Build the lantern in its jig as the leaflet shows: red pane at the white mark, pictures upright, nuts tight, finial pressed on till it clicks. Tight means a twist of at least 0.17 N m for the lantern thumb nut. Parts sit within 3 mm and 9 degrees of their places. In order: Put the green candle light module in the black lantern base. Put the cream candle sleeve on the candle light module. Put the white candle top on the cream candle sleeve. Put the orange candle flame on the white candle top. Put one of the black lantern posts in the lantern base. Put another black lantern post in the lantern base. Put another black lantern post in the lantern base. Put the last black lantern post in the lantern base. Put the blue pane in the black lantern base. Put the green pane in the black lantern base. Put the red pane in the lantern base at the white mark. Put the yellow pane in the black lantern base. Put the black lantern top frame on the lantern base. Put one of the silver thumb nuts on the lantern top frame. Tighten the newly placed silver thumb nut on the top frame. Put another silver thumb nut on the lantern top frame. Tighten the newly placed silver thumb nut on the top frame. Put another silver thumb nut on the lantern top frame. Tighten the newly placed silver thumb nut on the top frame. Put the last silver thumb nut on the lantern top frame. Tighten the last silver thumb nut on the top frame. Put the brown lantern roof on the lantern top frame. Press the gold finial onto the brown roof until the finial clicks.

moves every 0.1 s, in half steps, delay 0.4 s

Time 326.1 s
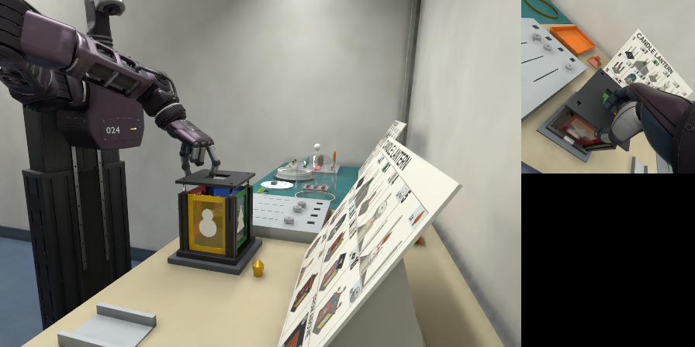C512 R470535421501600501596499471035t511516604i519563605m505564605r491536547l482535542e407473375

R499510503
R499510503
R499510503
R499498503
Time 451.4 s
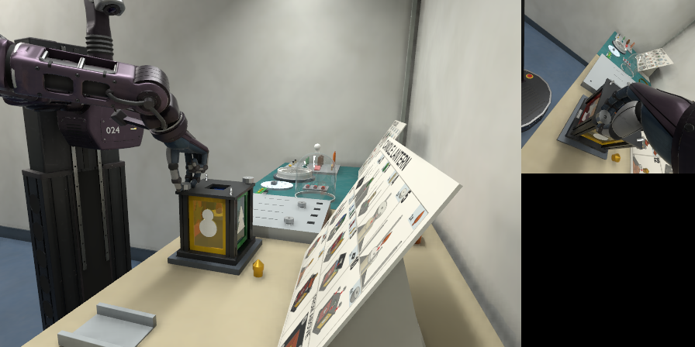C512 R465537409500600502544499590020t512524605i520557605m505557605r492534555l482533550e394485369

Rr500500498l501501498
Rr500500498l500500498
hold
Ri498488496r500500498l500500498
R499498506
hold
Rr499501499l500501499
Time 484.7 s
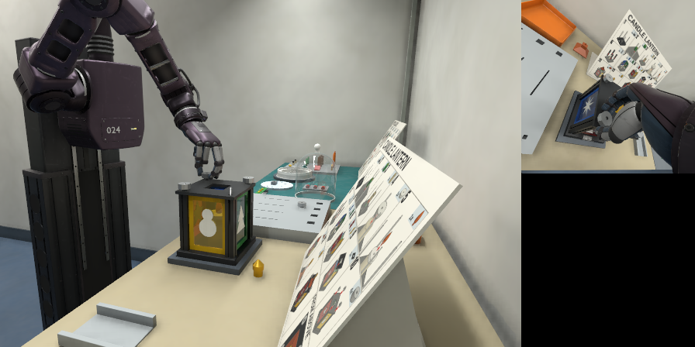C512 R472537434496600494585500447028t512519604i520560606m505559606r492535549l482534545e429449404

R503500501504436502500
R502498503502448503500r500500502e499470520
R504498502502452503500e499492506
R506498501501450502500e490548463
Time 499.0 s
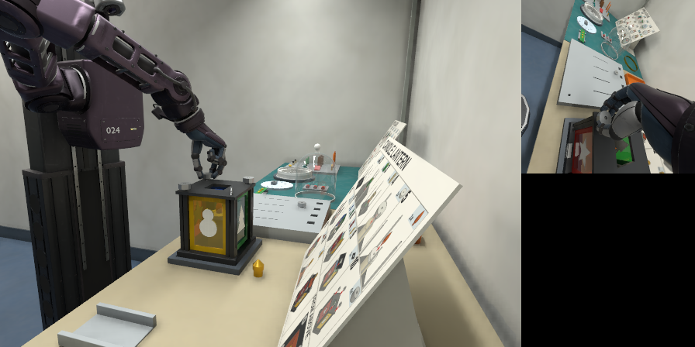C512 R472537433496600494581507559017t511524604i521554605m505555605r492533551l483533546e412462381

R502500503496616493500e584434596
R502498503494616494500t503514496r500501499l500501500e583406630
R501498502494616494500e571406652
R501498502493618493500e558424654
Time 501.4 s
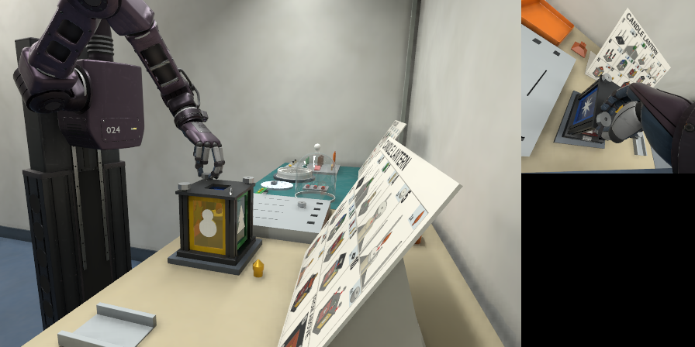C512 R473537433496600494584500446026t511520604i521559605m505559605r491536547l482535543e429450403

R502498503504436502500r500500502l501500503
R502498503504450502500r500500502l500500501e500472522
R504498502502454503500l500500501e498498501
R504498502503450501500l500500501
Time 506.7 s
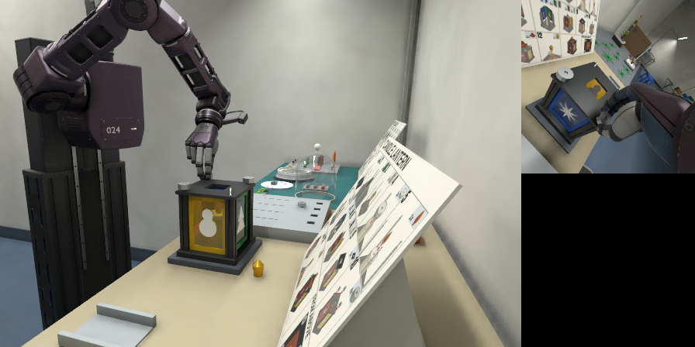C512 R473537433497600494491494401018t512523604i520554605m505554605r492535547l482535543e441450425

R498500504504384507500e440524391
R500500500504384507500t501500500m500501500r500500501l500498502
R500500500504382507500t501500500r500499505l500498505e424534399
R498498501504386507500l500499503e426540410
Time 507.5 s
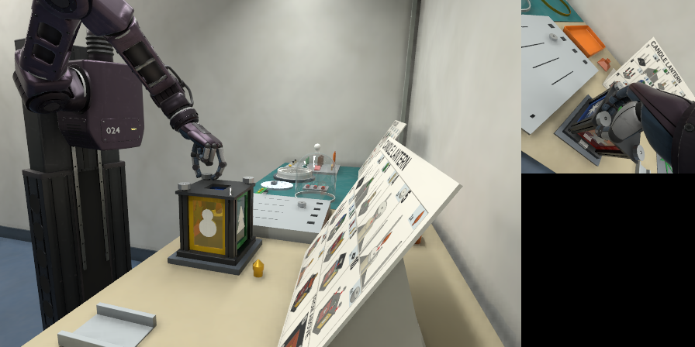C512 R472537433496600494599503483026t512520604i520559605m505559606r492535549l482533545e422452394

R503498501501456502500l500500501e499496503
R503498501501452502500r500500502l500500501
R501500502502436503500l500500501e484618424
R500500500503422505500l500500501e492644429
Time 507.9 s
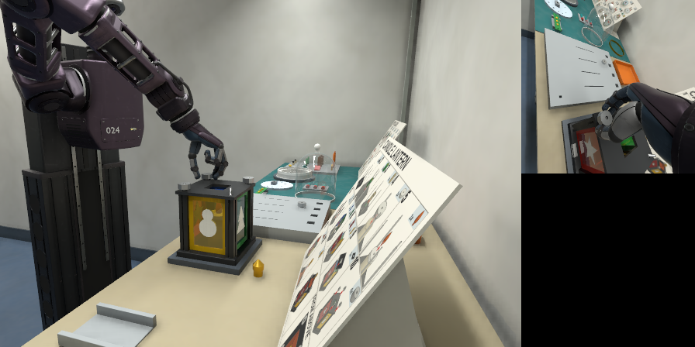C512 R472538433496600494589506545026t512520604i520559605m505559606r492534552l482533547e415452388

R499500498503410505500l500500502
R499500503503398505500
R500500507503406505500
R501500504502446503500
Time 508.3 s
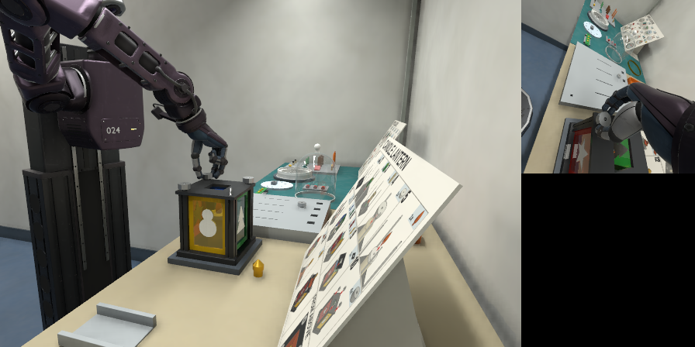C512 R473537434496600494567507574027t513520604i520559605m505559606r492534555l482533548e414461383

R499500503501480502500
R498500501500498500500
hold
hold
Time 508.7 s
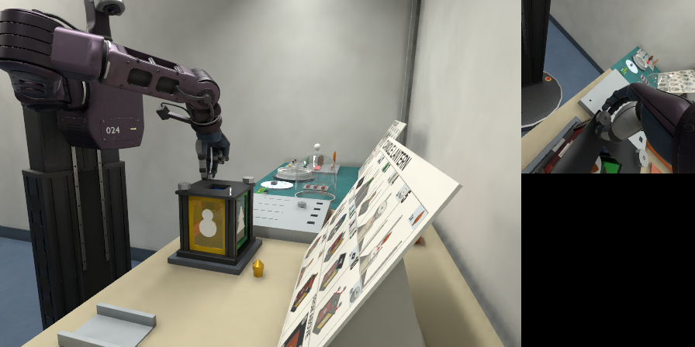C512 R473537433497600494510506599027t513520604i520559605m505559606r492534555l482533550e419480379

R499498503
Rt500504500i500496500m500494499
hold
Rt500504500
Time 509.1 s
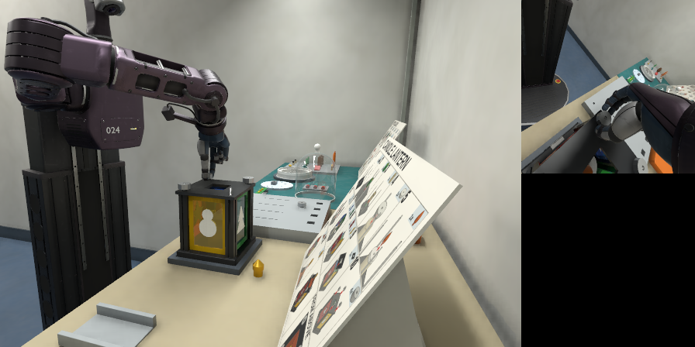C512 R473537433496600495502505600027t513520604i520559605m505559606r492534555l482533550e420482380

Rt500499500i500501500m501500500
R499500503t500505499i500499500m500498499l500500499
Rt501511497i499496499m500495498r500500498l501500498
Rt501514496i499493498m499493497
Rr500500498l501500498
R499500503499520498500t501513497m500493498r499500498l500500498
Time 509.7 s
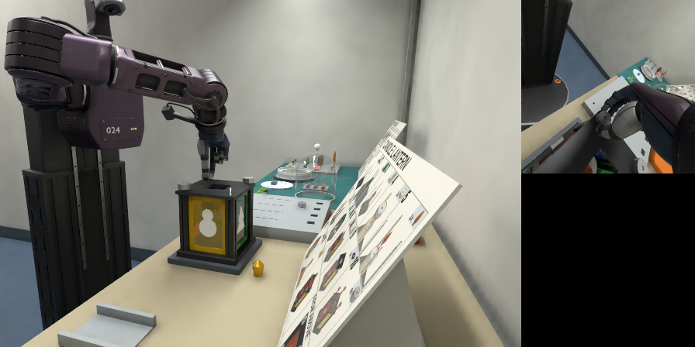C512 R472537433497600495502506600022t513522604i520557605m506556605r492534555l482533550e420482380

R499500503495564496500i499494499r499500498e463466484
R499498503496594493500r500500498l500500498
R499498503497594495500t501513496r500500498e463424498
R501500502498584494500e482410519
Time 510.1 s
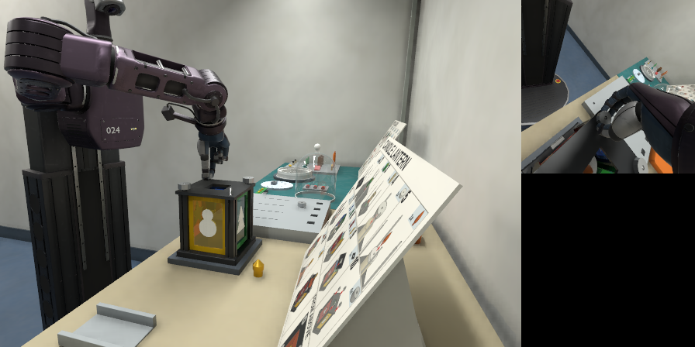C512 R472537433496600495502506600018t512524604i520555605m505554604r492534553l483533548e420482380

R501500502497576495500r500500498l500501498
R499500503498570497500e497448521
R499500503499568498500e498502497
R501500502498570497500t502513496r500501498l500501499
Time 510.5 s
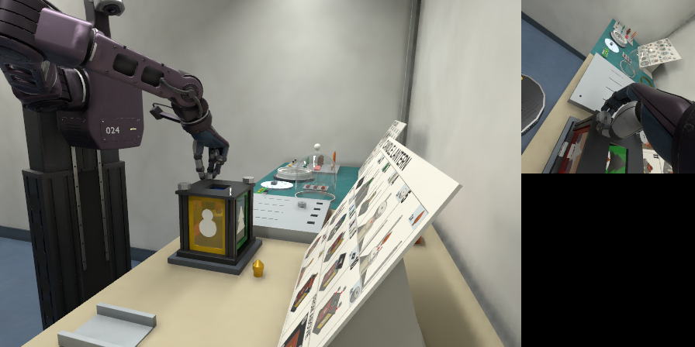C512 R472537433496600494557507582018t512524604i520555605m505555605r492534551l482533546e413472378

R501500502497586495500
R501500502496604493500
R502500503496616491500e566502543
R502500503495620492500e584460584
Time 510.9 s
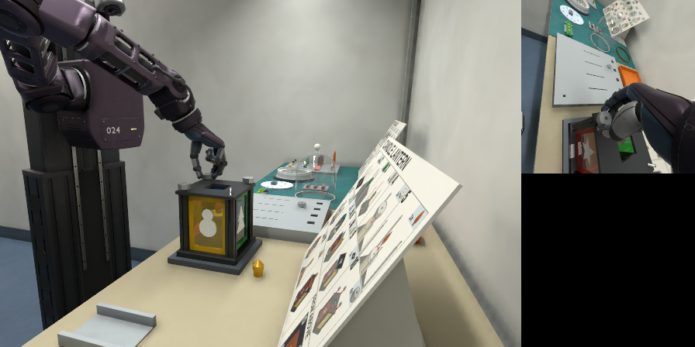C512 R472537433496600494589506546018t511524604i520555605m505555605r492534549l482534544e412461382

R502500503496620493500i499494498r500501499l500501499e585422626
R501500502494620494500e574408653
R501498502494620494500e560430650
R501498502493622493500
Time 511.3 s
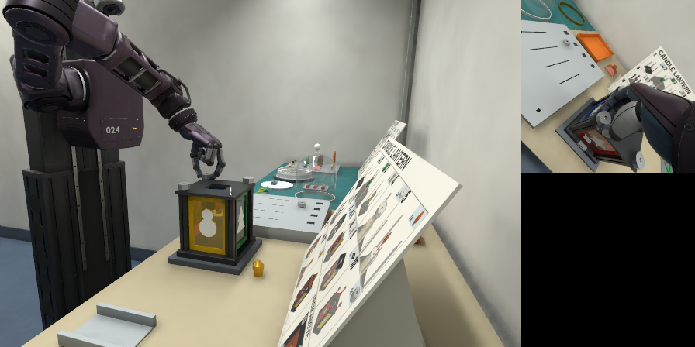C512 R472537433496600495597502477018t512524604i520555605m506554605r492535547l482535543e420464385

R500498500494622494500e544506581
R500500500495616496500e532506575
R501498502497582495500
R499498503498538497500t504514497m499493497e509498528
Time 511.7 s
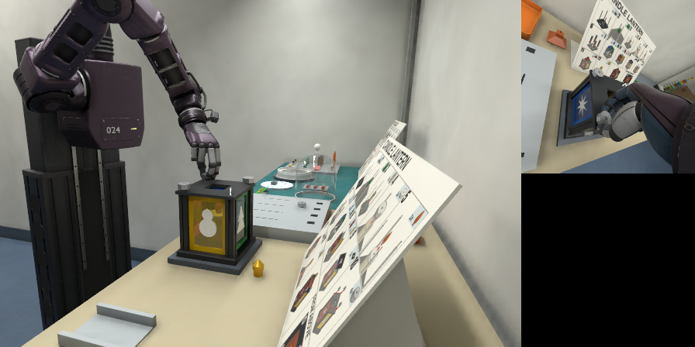C512 R472537433497600495549497413018t511524604i520555605m506555605r492536547l481536542e434449411

R498500501500510500500
hold
hold
R500500500500494500500t502508498i500496499m500495498
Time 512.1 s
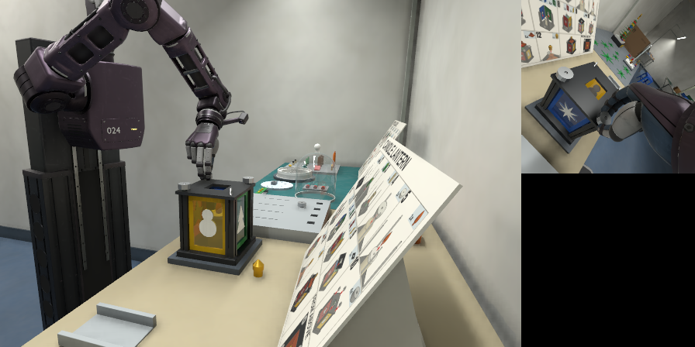C512 R473537433497600494485494401018t511524604i520555605m505555606r492536547l481536542e441450425

R500500500501484502500t500501500i500499500m500499500e498502489
R500500500501448504500t500498500i500502500m500502500e489506462
R500502500502410506500t499496500i500503500m500504500e478504438
R500500500504386507500i500503500e465482446
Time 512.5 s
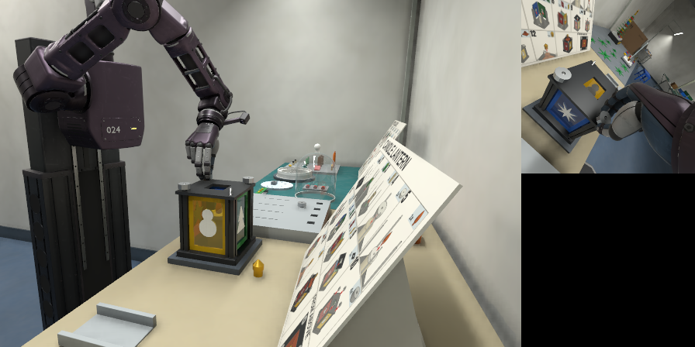C512 R472537433497600494484494402018t512524604i520555605m505554605r492536547l481536542e441450426

R498498501504382507500i500501500m500502500
R498498504504384507500e449500414
R498500504504384507500e440540372
R499500498506384506500m500501500r500500502l500499503
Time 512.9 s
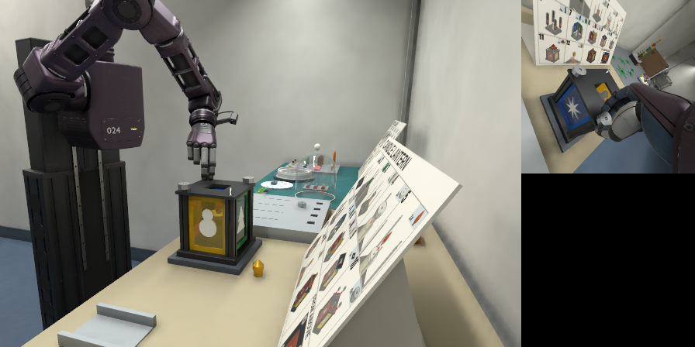C512 R473538433496600494527495404024t512521604i520557605m505557606r492536547l481536542e439450419

R499500498506384506500t501500500i500501500r500499503
R498500501504384507500r500498506l501497504e426522424
R499500506504386507500l500499503
R501500502505412504500
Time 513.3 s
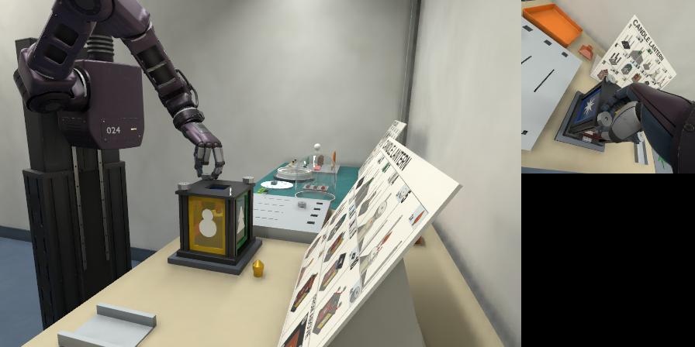C512 R473537434496600494588501453026t512520604i520558605m505558606r492536547l481536542e429451403

R503498501504440502500m501500499r500500502l500500502
R501498502502456503500r500500503l501499503
R501498502501462502500m501500500e508466531
R504498502503462501500
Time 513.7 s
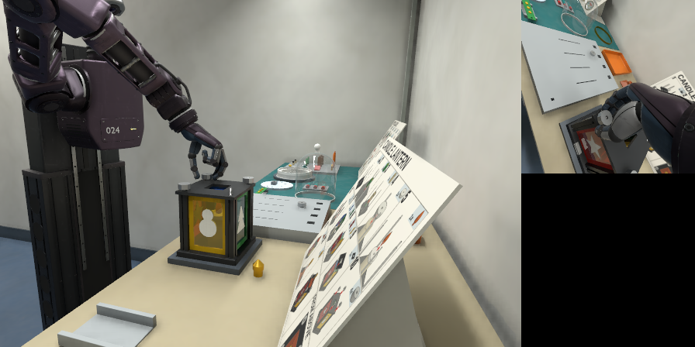C512 R472538433496600493595506530027t513520604i520559605m505559606r492534552l482533547e416455387

R504500502501456502500
R501500502502436503500e481634412
R497500499503418505500e490656423
R499500498504404507500
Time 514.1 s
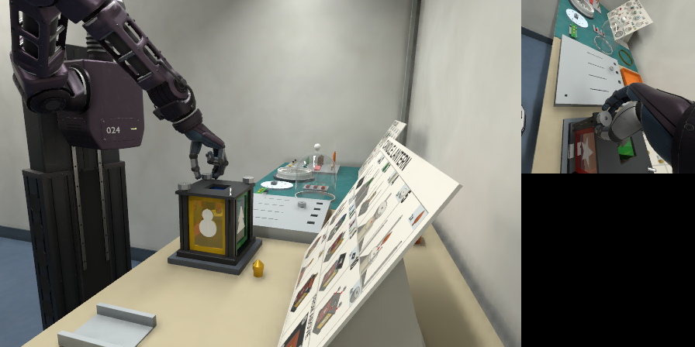C512 R472537433497600494582506558027t513520604i520559605m506559605r492534555l482532550e416448392

R499500503504392507500
R500498507503414505500
R499500506501454502500
hold
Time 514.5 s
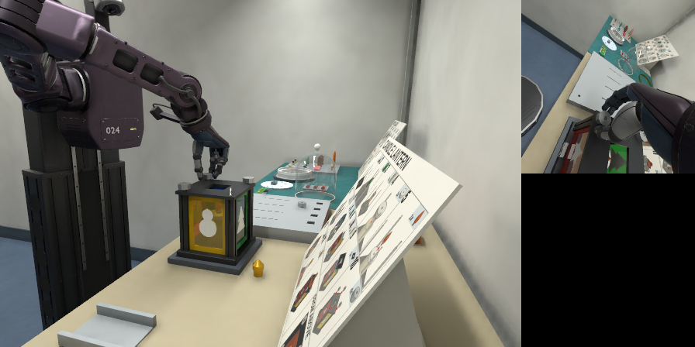C512 R472537433496600494547507588027t513519604i520559605m506559605r492534556l482532550e413469379

R498500501
hold
Rt500505500i500496500m500495500
R501500504500500500500
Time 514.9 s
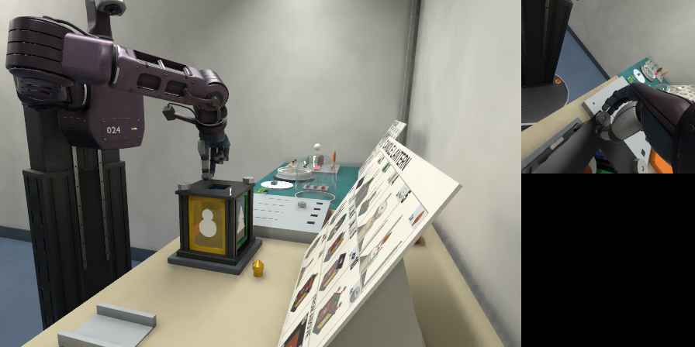C512 R473537433496600495501505600027t513519604i520559605m506559605r492534556l482532550e420481380

R499498503i500496500m500495500
Rt500499500i500496500m500497500
R499500503499510498500t500501499i499500500m500498499
R499500503498550497500t500507498i499498499m499496498r500500499l500501499e469476485
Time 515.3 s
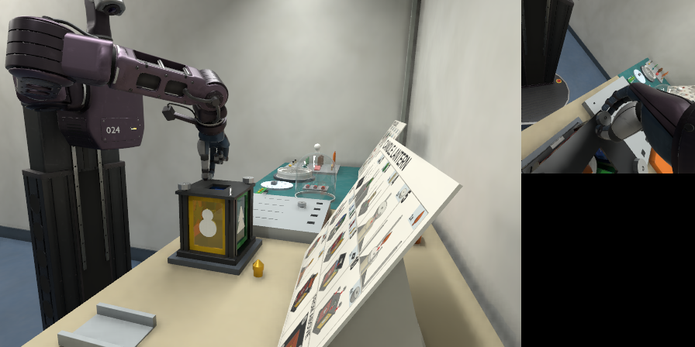C512 R473537433497600494501506600023t513522604i520557605m506557605r492534556l482532550e420481380

R498500501497588495500t501514496i499496498m499494497r500500497l500500498
R498498501497598495500t502516496i499493498m499494498e458426494
R499498503497588495500i499492498l501500498
R501498504497578495500m500493497r500500498l501500498
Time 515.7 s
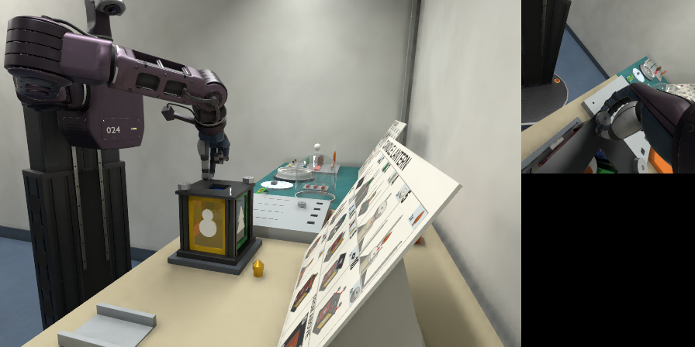C512 R473538433497600494506506600021t513521604i520555605m506555605r492534556l482532550e420481380

R498498504497572495500t502513496r500500498e498422533
R498498504498568497500m500494498r500500498l500500498e499470513
R498498504498566497500e500524488
R499500503497578495500r500500498l500500498e511548483
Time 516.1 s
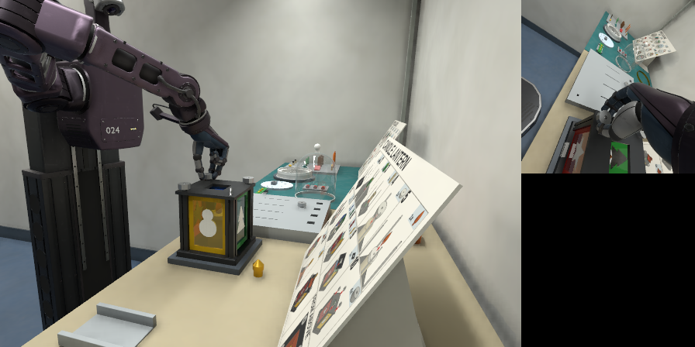C512 R473538433496600494564507577018t512524604i520555605m505554605r492534553l483533548e413469379

R501498502496598493500
R502498503496612493500
R502498503497618492500r499501498l500501499e575472568
R502498503496620493500e586430609
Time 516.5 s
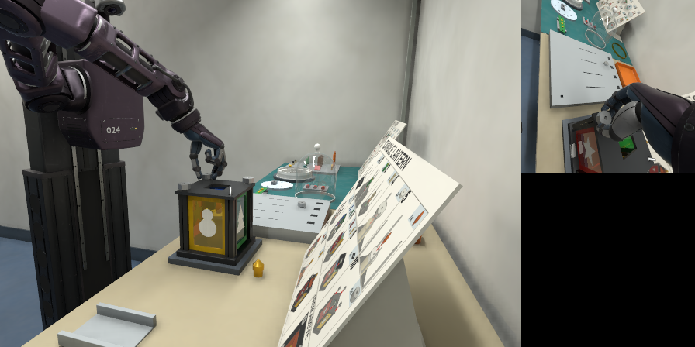C512 R472538433496600494592506539018t512524604i520555605m505554605r492533551l482533546e413461382

R502498503493620493500e580408641
R501498502491622494500e570416658
R500498500493622493500e554454630
R502498499493622493500r500501499l500501499e545492595
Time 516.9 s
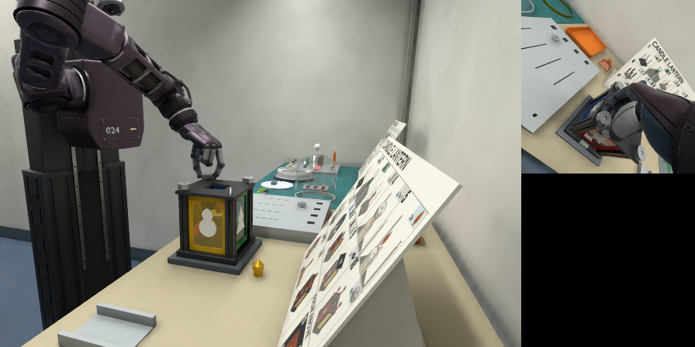C512 R472538433496600496594502466018t512524604i520555605m505554605r492534549l482533544e422464387

R502498499494622494500e537502581
R500498500495600496500e524498570
R501498504498558497500
R499498503t505514496r500501500
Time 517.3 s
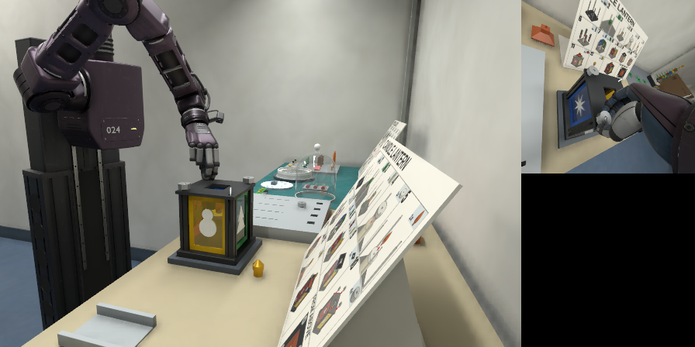C512 R472538434497600495538496407018t511524604i520555605m505554605r491534548l482534544e436450413

hold
hold
hold
hold
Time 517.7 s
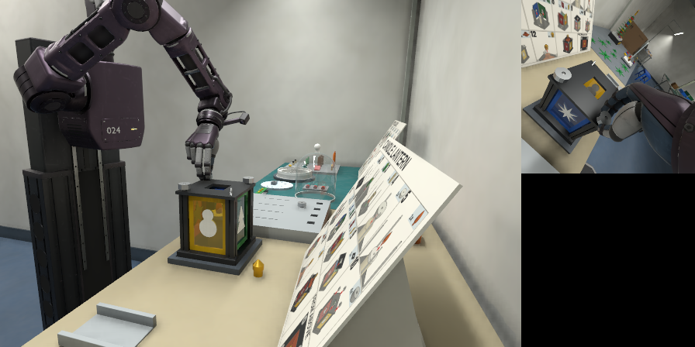C512 R473538433498600494483494402018t511524604i520554605m505554606r492535547l482535543e441450426

hold
hold
R499498503499496503500t503509498i499495499m500495498
R499500503501484504500t501503500i500499500m500499500
R501500502502446506500t500499500i500501500m500501500e490504459
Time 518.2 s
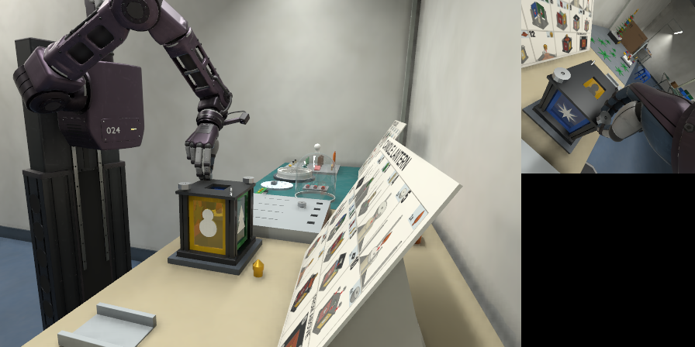C512 R472537433498600494483494402018t512524604i520554605m505554606r492536547l482535543e441450426

R500500500503410505500t500497500i500503500m500503500e480508429
R500500500504390507500e466492434
R498500501504386507500m500502500
R498498504504384507500
R498498504504382507500e440522391
